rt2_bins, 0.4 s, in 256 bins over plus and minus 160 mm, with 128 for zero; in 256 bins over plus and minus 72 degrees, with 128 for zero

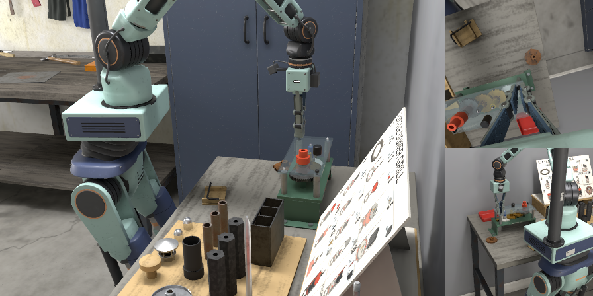R 494 64 160, 0 0 -100, 18 98 0, 8. Base. Camera 490 -1288 672, -15 91 -38, 99 14 -5

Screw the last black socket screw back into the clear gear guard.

0 128 128 131 128 127 46 255 128 128 128
